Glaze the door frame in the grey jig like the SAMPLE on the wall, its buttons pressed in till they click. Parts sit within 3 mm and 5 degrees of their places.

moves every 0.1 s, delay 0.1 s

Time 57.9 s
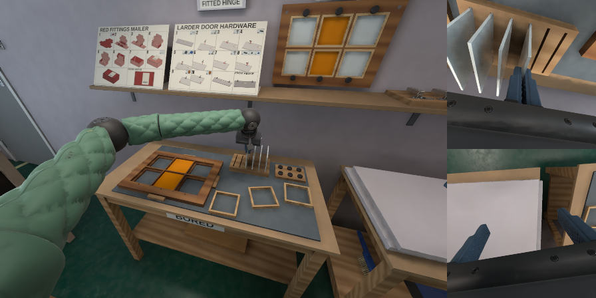C532 R646572323500600500401500511110e690558212 L527614429509594533404500526003e402560372 E506532

L499477499
L497473499
L484476500500499498500
L468483500499498495500
L454493500499497493500e458507487
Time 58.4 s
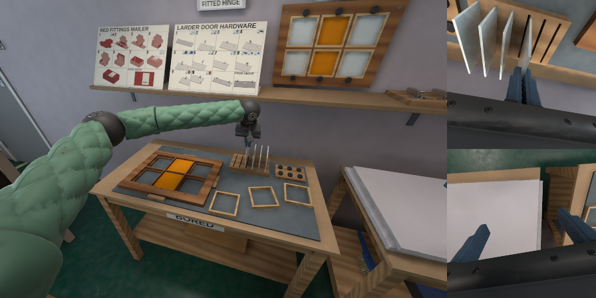C532 R646572323500600500401500511110e690558212 L525604429510594533403501526003e399555372 E506532

L448498500499496492500e451508482
L447501500499496492500e451513479
L447502500499497493500e452513477
L447502501499497493500e454512475
L446503501499496492500e454514472
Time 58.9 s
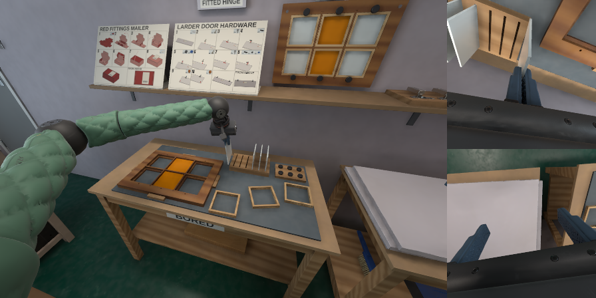C532 R646571323500600500401500511110e691558213 L499602429520592532403514520003e372558361 E506532

L446501501499496492500e457511471
L446503500499497492500e458510469
L446502501499497492500e462509469
L447501500499496492500e463508467
L445502500499496492500e465508466
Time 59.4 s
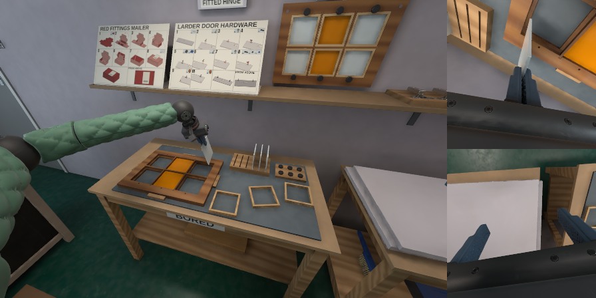C532 R646571323500600500401500511110e691558213 L471604430532589532405529513003e348563344 E506532

L446501500499497492500e468508466
L445502501499497492500e470506466
L446501501499496492500e473504467
L445503501499496492500e475504467
L447502501499496493500e478502469
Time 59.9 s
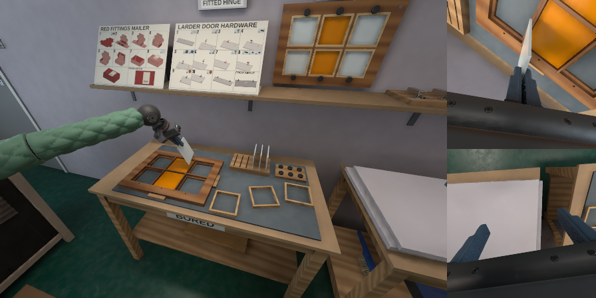C532 R647571323500600500401500511110e691558213 L439606431543584533410544505003e326566320 E506532

L445501501499496493500
L447502500499497492500
L451505500500497493500
L461508500500497494500
L476510500
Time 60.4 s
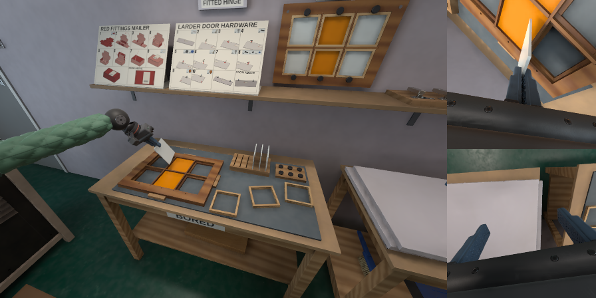C532 R647571323500600500401500511110e692558213 L414607432551579535416555500003e318566307 E506532

L489512500
L498508500500500500500
hold
hold
hold
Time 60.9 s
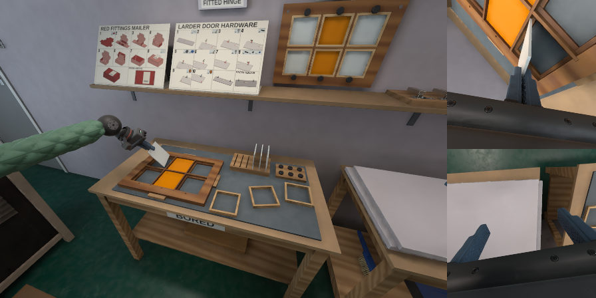C532 R647571323500600500401500511110e692558213 L408612432553577535418557498003e316568303 E506532

hold
hold
hold
L501498499
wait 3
L499504499500501499500
L500508500500502499500
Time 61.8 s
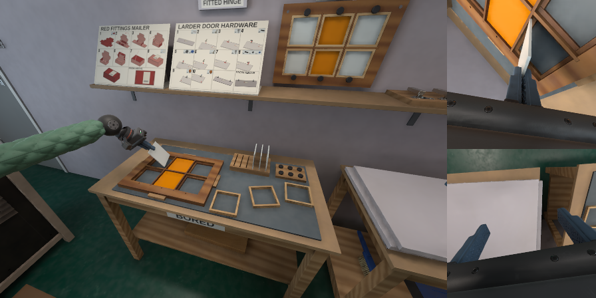C532 R647571323500600500401500511110e692558213 L408612432553577535418557498003e316568303 E506532

L504508502500508499500e507505512
L508505504501515500500e511505519
L510504505500519500500e514506524
L510502505500518500500e515509524
L507499502501511500500
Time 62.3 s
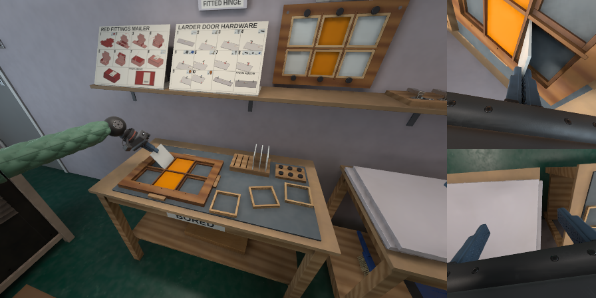C532 R647571323500600500401500511110e692558213 L411617434560577522420558517003e320570309 E506532

L503499500
L500500499500500500500
L500500499
L501500499500500500525
hold
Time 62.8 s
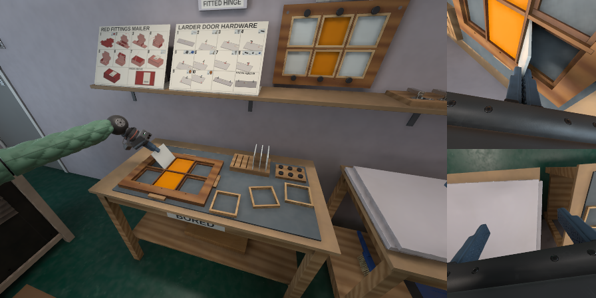C532 R647571323500600500401500511110e692559213 L412617435561577519421558522003e322572312 E506532

hold
hold
L499498499
hold
L498499499
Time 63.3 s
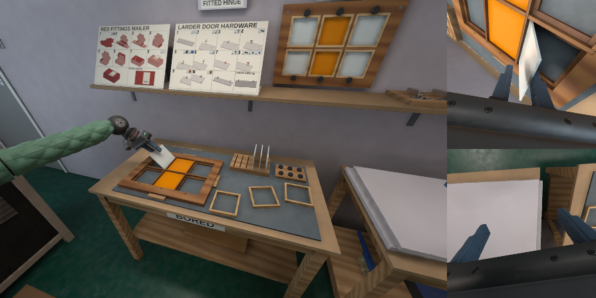C532 R647571323500600500401500511110e691558213 L413617434561577519421558522028e322572312 E506532

L493503501
L486507503
L482510504
L482512504
L487514503
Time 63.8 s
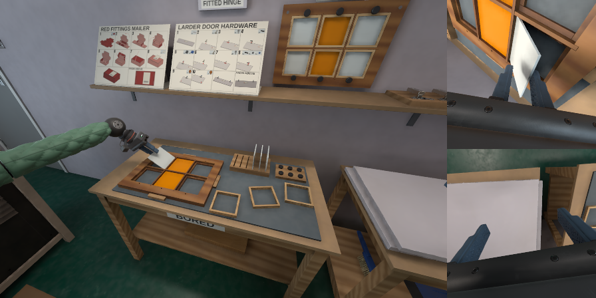C532 R647571323500600500401500511110e692559213 L407621436561577518421558522028e321573311 E506532

L492516502
L496514500
L497511500
L496506500
L495502500
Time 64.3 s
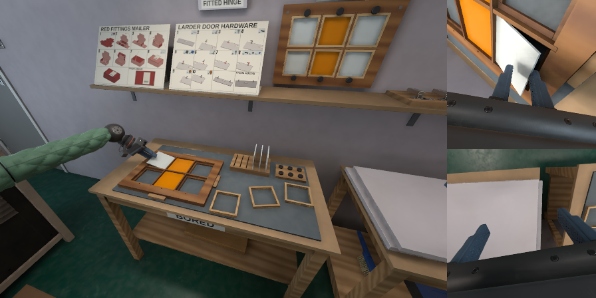C532 R647571323500600500401500511110e692559213 L403628437561577519421558522028e321575311 E506532

L493498501
L492498501
L494498501
hold
hold
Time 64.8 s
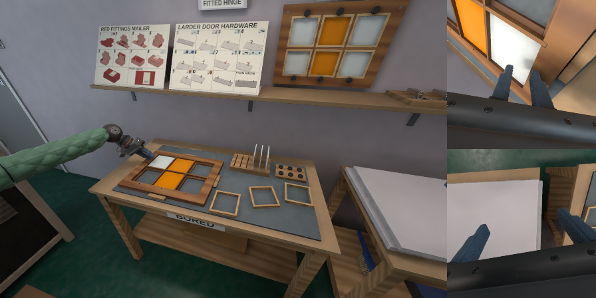C532 R647571323500600500401500511110e692559213 L400629438561577518421558522028e321576310 E506532

hold
L500489499e501495503
L502479499
L514474498500500502500
L529475496501500504500
L542481496502500506500
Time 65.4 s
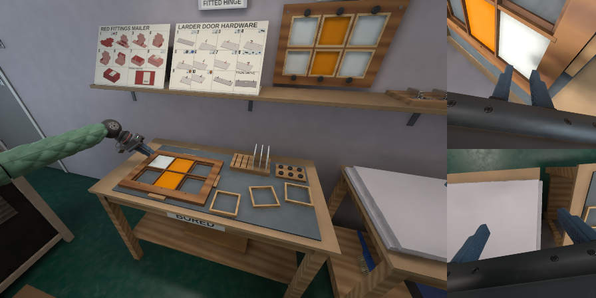C532 R647571323500600500401500511110e692558213 L403622438561577519421557522028e321572311 E506532

L550487495502500507500e513496521
L553492495502500507500e517497526
L555491495502500507500e519496528
L555491495502500507500
L554491494502500508500
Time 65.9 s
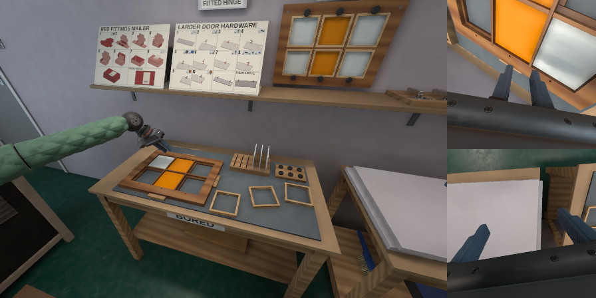C532 R647571323500600500401500511110e691558213 L431615435550584522414545524028e329569324 E506532

L554491494502500508500
L553491495502500507500e530496534
L554492495502501507500e531493534
L553491495503500507500e535494535
L552492494502500508500e536494534
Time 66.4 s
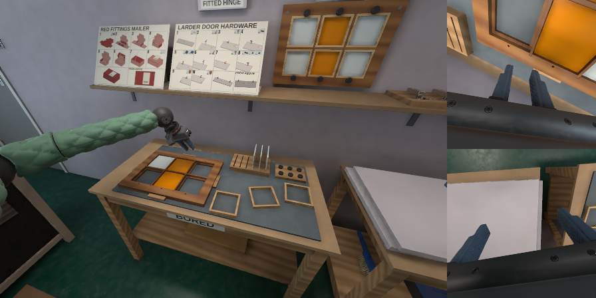C532 R647571323500600500401500511110e691559213 L458612433539589524409533526028e341567337 E506532

L553490494502500507500e542492536
L553491495502500507500e544491535
L552491495503500507500
L552491495503500508500
L554491495502500508500
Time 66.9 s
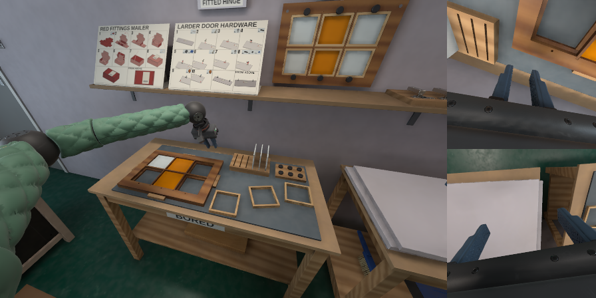C532 R646571323500600500401500511110e691558213 L486607430526592528405519526028e361562354 E506532

L553491495502500507500e554488529
L554491494502500507500
L551492494502500507500
L552494492502500506500e558491521
L547498491502500504500
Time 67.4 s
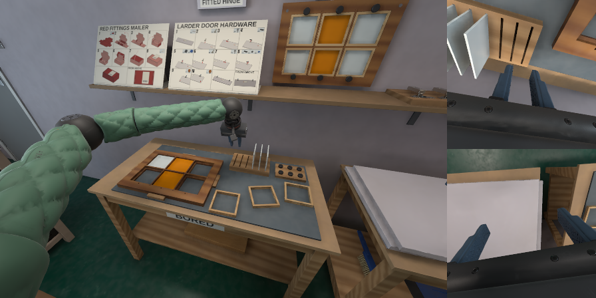C532 R646571323500600500401500511110e691558213 L515603428513594532404504527028e389555368 E506532

L542502490
L528504493
L519502494
L508500497
L502499498
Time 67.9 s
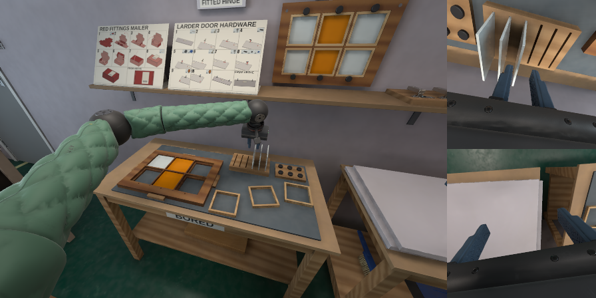C532 R646571323500600500401500511110e690558213 L534605424509594533404500527028e406554373 E506532

hold
hold
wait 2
L498499499
hold
hold
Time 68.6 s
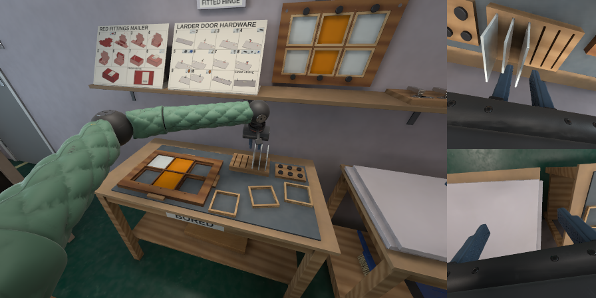C532 R646571323500600500401500511110e690558213 L534605424509594533404500527028e407555374 E506532

hold
L500508503
L501518506e509509502
L501520507
L500514505500500500500
L499507502
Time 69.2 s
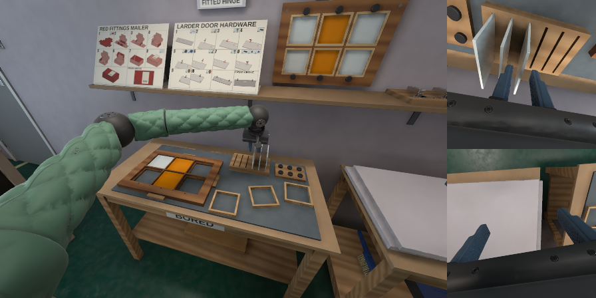C532 R646571323500600500401500511110e690558213 L535612426509594533404500527028e408558374 E506532

hold
hold
hold
L500499499500500500472
hold
hold
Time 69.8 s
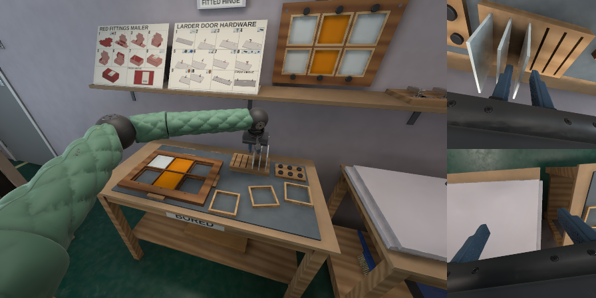C532 R646571323500600500401500511110e690558213 L535613427509594533404500527022e408558374 E506532

hold
L498497499
L499491499
L499483500
L499476500
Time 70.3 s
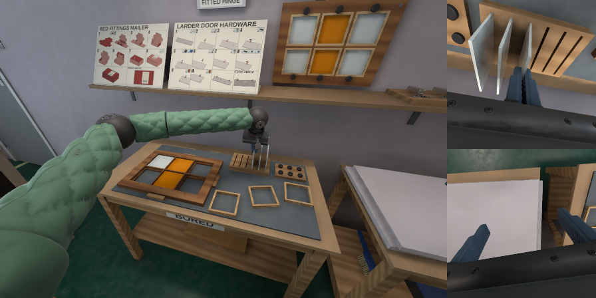C532 R646571323500600500401500511110e690558213 L535611427509594533404500527003e408558374 E506532

L497473499
L484476496500499498500
L470483494500498496500e471496493
L457492493499497494500
L451497491499497494500
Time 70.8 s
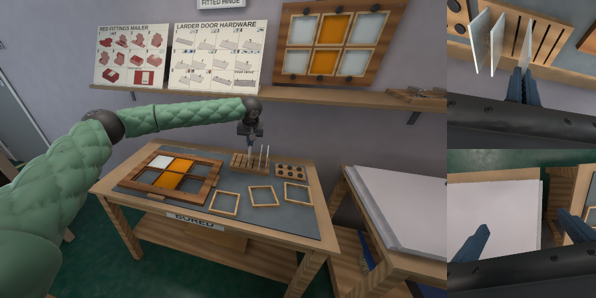C532 R646571323500600500401500511110e690558213 L526601425512594533403504525003e401554372 E506532

L449502490499497494500
L449502490499497494500e450512479
L449502491499497493500e450510476
L448501491499497493500e450510473
L447502490499497493500e450510470
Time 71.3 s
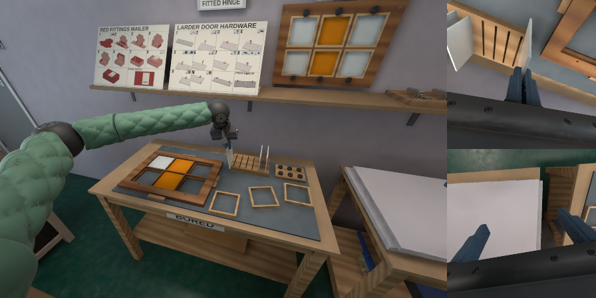C532 R646572323500600500401500511110e691559212 L500603421522592533403516519003e373559361 E506532

L449501490499497494500
L448502491499497494500
L449500491499497493500
L449501490499497493500e458506462
L448502490499497494500e462503462
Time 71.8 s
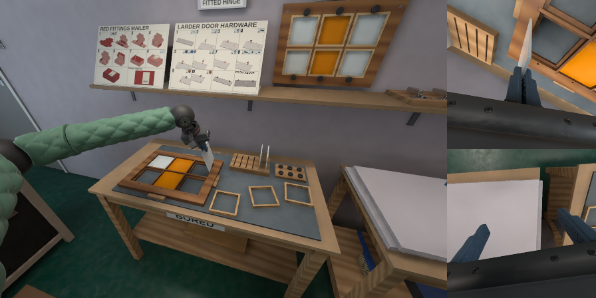C532 R646571323500600500401500511110e691558213 L470604415532589533405529513003e342564338 E506532

L449501491499497494500e464502461
L448502491499497493500
L450501491499497493500
L448501491499497493500
L448501491499497493500
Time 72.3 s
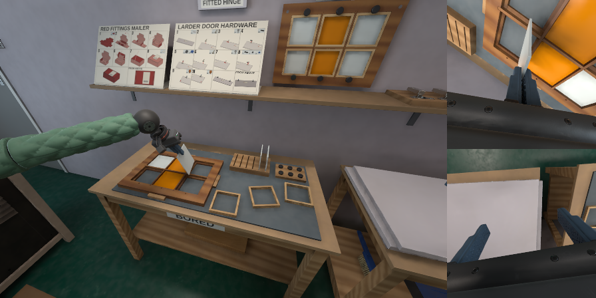C532 R647571323500600500401500511110e691558213 L446605412540586533408539508003e326564320 E506532

L449502491499497494500e475497457
L449502491499497494500e477494457
L448501491499497493500
L448501490499497493500
L449501491500497494500
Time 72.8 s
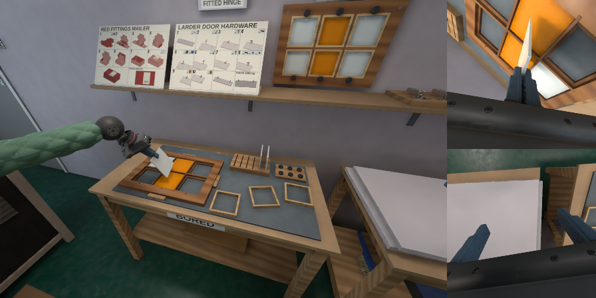C532 R647571323500600500401500511110e692558213 L416607407549580534414552501003e310562290 E506532

L454504492500497494500
L462508493499498495500
L477511496499499497500
L490512498
L498508499
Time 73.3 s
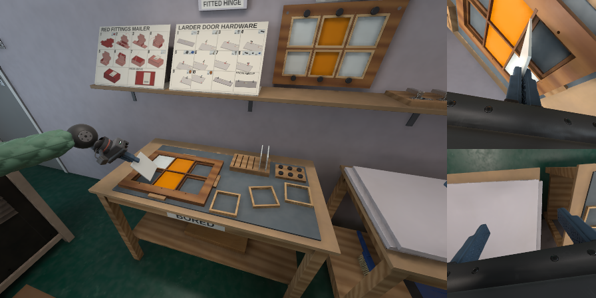C532 R647571323500600500401500511110e692558214 L400611405553577535418558498003e306560278 E506532

hold
hold
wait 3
L501498499
hold
hold
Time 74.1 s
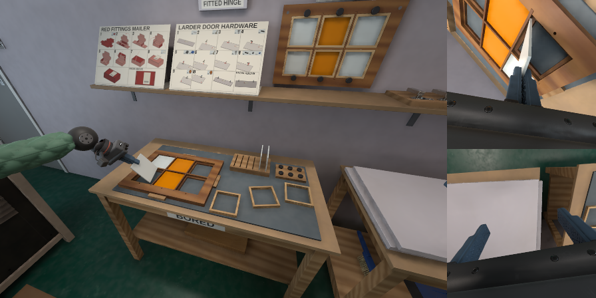C532 R647571323500600500401500511110e692558213 L400612404553577535418557498003e306561278 E506532

hold
L500504500
L501509501501502500500
L505509502501508500500
L509506504500515500500
L511503505500519500500
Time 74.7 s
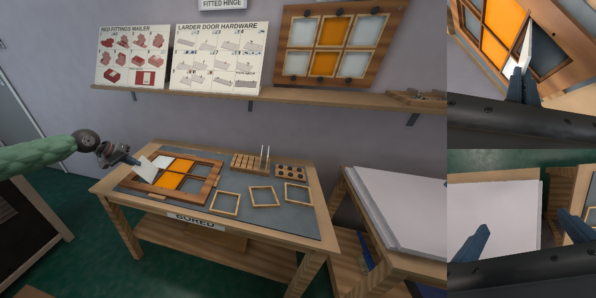C532 R647571323500600500401500511110e692558214 L401615405555577533418557503003e306562279 E506532

L511501505500518499500
L507500502500511499500
hold
hold
L500498499500500500500
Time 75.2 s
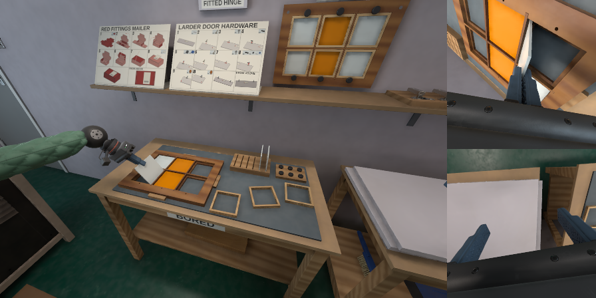C532 R647571323500600500401500511110e692558213 L405617407561577519421558522003e309565287 E506532

hold
hold
hold
L500499499500500499525
hold
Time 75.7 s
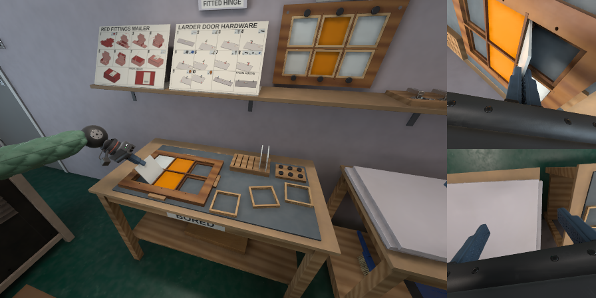C532 R647571323500600500401500511110e692558213 L405617407561577518421557522003e309565287 E506532

hold
L500498499500500500500
hold
L495502501
L488507503
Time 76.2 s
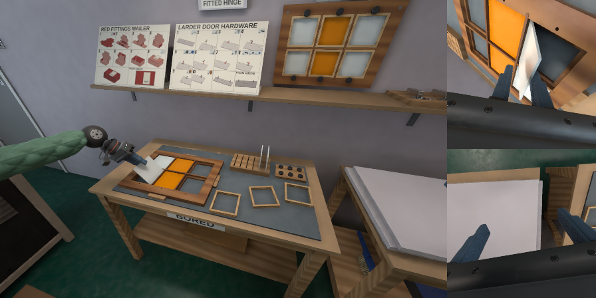C532 R647571323500600500401500511110e692558213 L405617407562577518421558522028e309565287 E506532

L484510504
L483513504
L486515503
L490515502
L495514501
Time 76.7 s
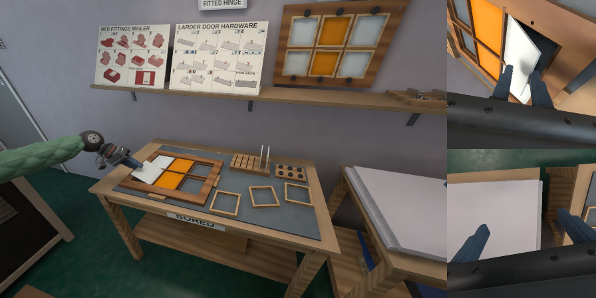C532 R647571323500600500401500511110e692558213 L397624409562577518422558522028e309566287 E506532

L497512500
L497507500
L495501501
L493499501
L492498501
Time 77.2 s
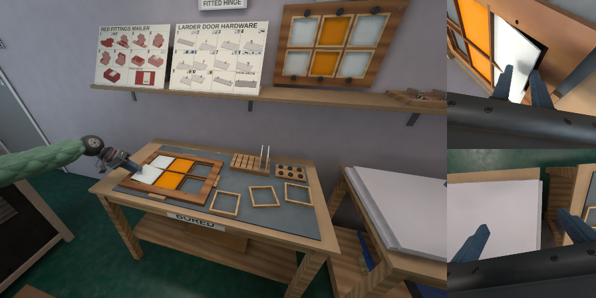C532 R647571323500600500401500511110e692558213 L395628410562577518421558522028e309567287 E506532

L495498501
L498498500
hold
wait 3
L499499499
hold
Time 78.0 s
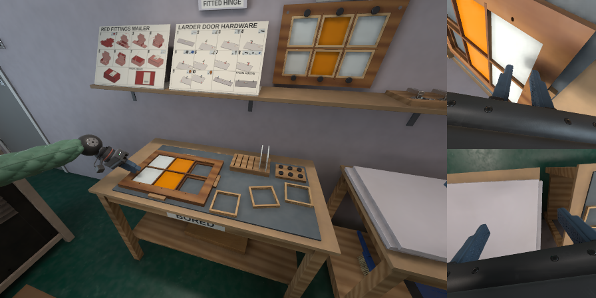C532 R647571323500600500401500511110e692558213 L393628411562577518421558522028e309567286 E506532

L499499499
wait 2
L500488499
L502479499
L513475500501500502500
L527475502501500503500
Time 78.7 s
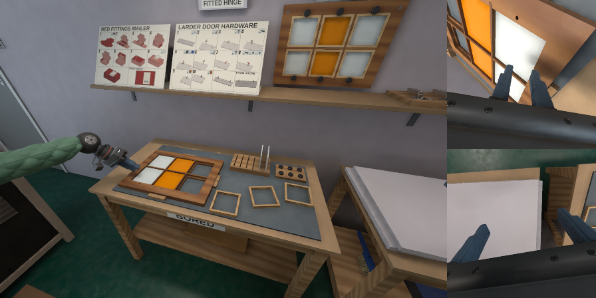C532 R647571323500600500401500511110e692558213 L393624410562577518421558522028e309566286 E506532

L540481504501500505500e509502524
L547489505502500506500e512503530
L552492505502500506500e515503535
L551493504502500506500
L552492505502500506500
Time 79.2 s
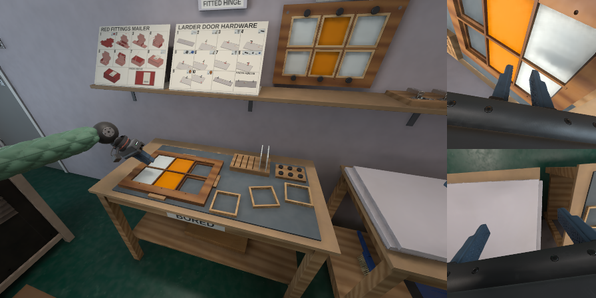C532 R647571323500600500401500511110e692558213 L414617413554581520417550523028e313566297 E506532

L552493505502500507500
L550492505502500506500
L551492504502500506500e528502543
L551492505502500506500e530498544
L552492505502501506500
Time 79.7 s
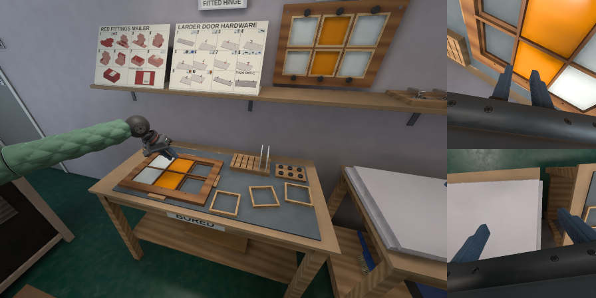C532 R647571323500600500401500511110e691558213 L441613415545586523411539524028e324568317 E506532

L552493505502500506500
L550492505502500507500
L551492504502500507500
L551493504502500506500e543496541
L549493505502500506500e543493538
